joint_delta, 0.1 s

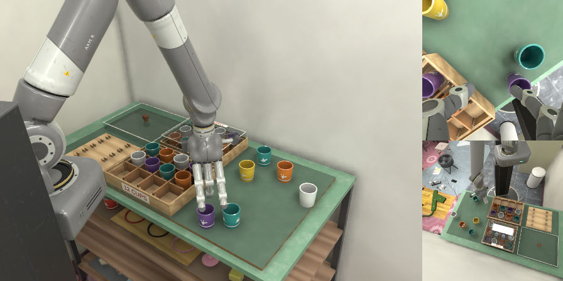R joints 46 32 3 126 -12 27 114, 368 -289 116, -1 0 -100, -94 -35 1, 64, tips 0 -45 176, 30 125 157, 0 43 178, -30 125 157. Torso joints 847. Base. Camera -530 -535 835, 83 21 -52, 22 -98 -5

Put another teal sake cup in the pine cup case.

R571513497475494513426501t500500500i500500500m500501500r500500500 B500500500
